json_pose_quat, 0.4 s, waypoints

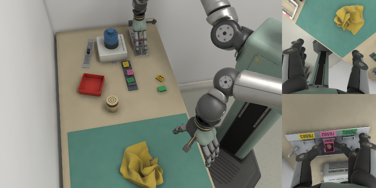R 30 -730 23, 4 4 -100, 58 81 5, 24, tips 0 -21 145, 23 84 142, 0 20 146, -23 83 143. L 479 -80 274, 0 0 -100, 0 -100 0, 126, tips 0 76 145, 23 -74 147, 0 -74 147, -23 -74 147. Base. Camera 909 22 1101, -45 -36 -81, -67 74 4
{"right": {"position": [0.030, -0.730, 0.023], "rotation": [0.011, 0.304, 0.952, 0.023], "gripper": 0.024, "thumb": [0.000, -0.021, 0.145], "index": [0.023, 0.084, 0.142], "middle": [0.000, 0.020, 0.146], "ring": [-0.023, 0.083, 0.143]}, "left": {"position": [0.479, -0.080, 0.274], "rotation": [0.001, -1.000, 0.000, 0.001], "gripper": 0.126, "thumb": [0.000, 0.076, 0.145], "index": [0.023, -0.074, 0.147], "middle": [0.000, -0.074, 0.147], "ring": [-0.023, -0.074, 0.147]}, "base": [0.000, 0.000, 0.000]}

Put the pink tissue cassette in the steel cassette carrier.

{"right": {"position": [0.031, -0.730, 0.022], "rotation": [0.012, 0.304, 0.952, 0.024], "gripper": 0.022, "index": [0.023, 0.084, 0.143], "ring": [-0.023, 0.083, 0.142]}, "left": {"rotation": [0.000, -1.000, 0.000, 0.001]}}
